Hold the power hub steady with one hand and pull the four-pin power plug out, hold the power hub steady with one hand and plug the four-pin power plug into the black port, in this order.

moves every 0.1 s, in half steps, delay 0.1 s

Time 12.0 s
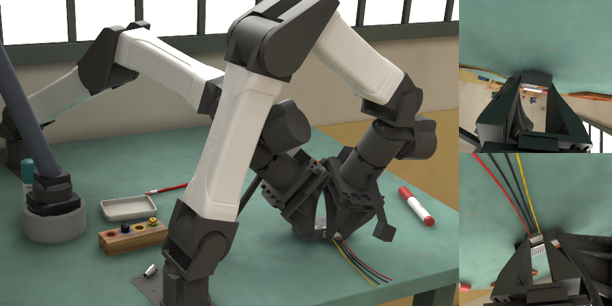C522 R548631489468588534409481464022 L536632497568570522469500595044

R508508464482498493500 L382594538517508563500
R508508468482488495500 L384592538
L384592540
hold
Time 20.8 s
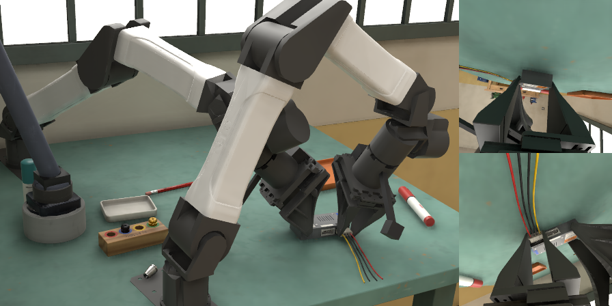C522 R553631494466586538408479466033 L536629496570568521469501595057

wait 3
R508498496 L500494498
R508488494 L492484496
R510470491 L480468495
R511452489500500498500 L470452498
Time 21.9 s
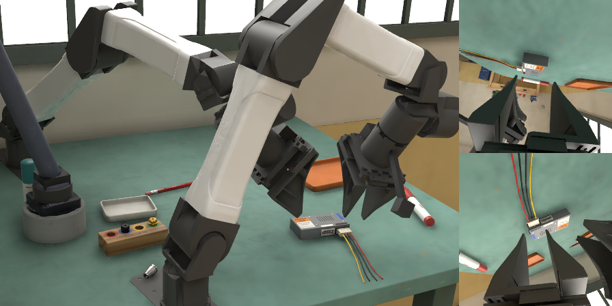C522 R557617491467587538408480467033 L529617496570568521470502595057

R510458491 L483466515
R504480496 L490482509
R502492498
hold
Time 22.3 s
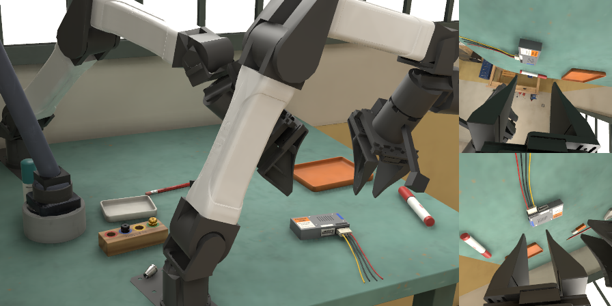C522 R558610490467587538408480467033 L526611498570568521469502595057

hold
hold
hold
hold
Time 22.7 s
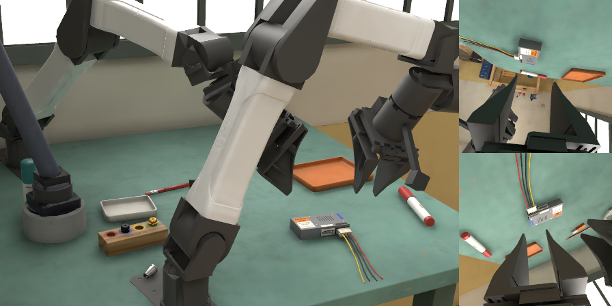C522 R558610490467587538408480467033 L526611498570568521469502595057

hold
hold
hold
hold
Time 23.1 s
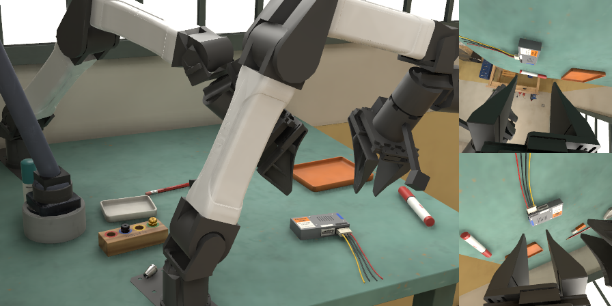C522 R558610490467587538408480467033 L526611498570568521469502595057

done
